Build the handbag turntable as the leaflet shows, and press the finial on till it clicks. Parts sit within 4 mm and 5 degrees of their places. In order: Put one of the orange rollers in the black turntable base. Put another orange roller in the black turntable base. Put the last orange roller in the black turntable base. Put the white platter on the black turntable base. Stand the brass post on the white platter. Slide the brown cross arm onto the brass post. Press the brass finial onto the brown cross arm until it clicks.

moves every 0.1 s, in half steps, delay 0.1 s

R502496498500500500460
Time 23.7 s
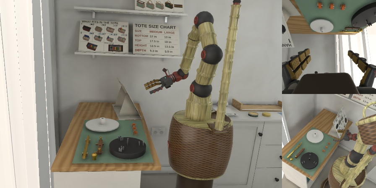C515 R518604665412544482521503402132e593484626

R502498498502498500460
R500500498504496498460
R498502496510492495500
R496506494517486491500
R493510490525478487460
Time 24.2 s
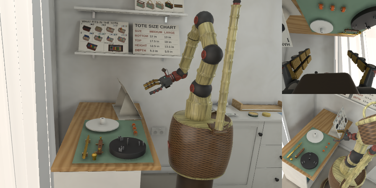C515 R517605665414547480526507404127e593484625

R489514487531470482460
R487516487537466478460
R485518485541462478460
R487520483541462478460
R487518485541462476460
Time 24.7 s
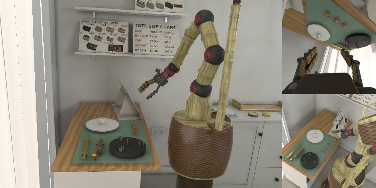C515 R513611661434571476560530426079e592482620

R487518487541462476460
R487520487541462478467
R489522485541462478500
R487520487543460476500
R487518487541460476500
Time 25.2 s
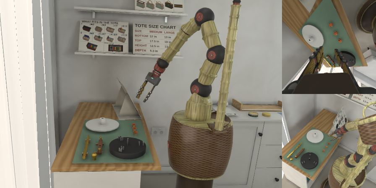C515 R509616659457589486585536463038e591480617

R487518487541462478500
R489516489537466480500
R490512491531470484500
R494510496525478487500
R498506496517484491500
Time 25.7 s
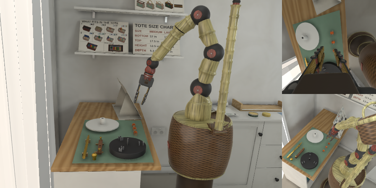C515 R504622656476597509597524505037e584477618

R498500498510490497500
R500498500504496498500
hold
R502498500500500500500
hold
hold
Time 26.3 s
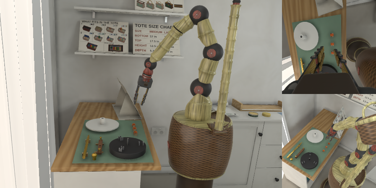C515 R504622656478597513597521510037e583478618

hold
R502498500502498500500
hold
hold
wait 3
R504494500
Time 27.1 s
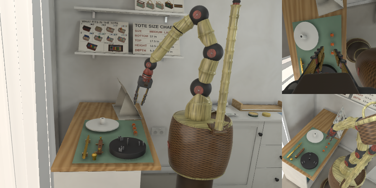C515 R504622656478597513597521511037e583478618

hold
hold
hold
R502498500
R502502500
R502510500e496514502
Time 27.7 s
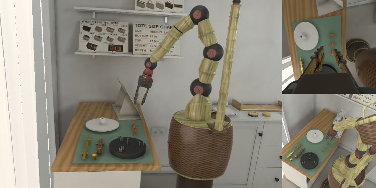C515 R504622656478597513597521511037e584477618

R502524500e498530500
R504536500e498542500
R502544500e494544504
R502548500e490546503
R502546500e492546504
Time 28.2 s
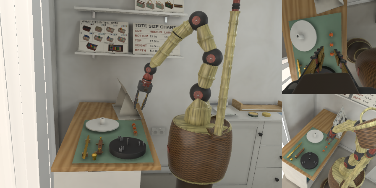C515 R504633656478597513597521511037e583488618

R502542500e496544502
R502538500e498544500
R504540500e496544502
R502538500e498542500
R502540500e496544502
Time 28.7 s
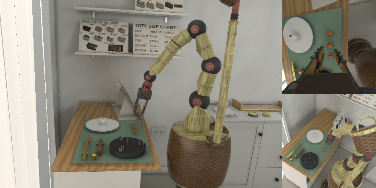C515 R504644656478597513597521511037e582497618

R502540500e496544502
R502538500e496542502
R502534500e498540500
R502534498e498540500
R502532498e500540500
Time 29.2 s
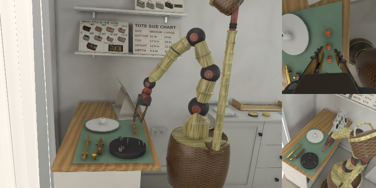C515 R504655656478597513597521511037e582508618

R502524500e506538496
R502510500e506524498
Re500508500
hold
hold
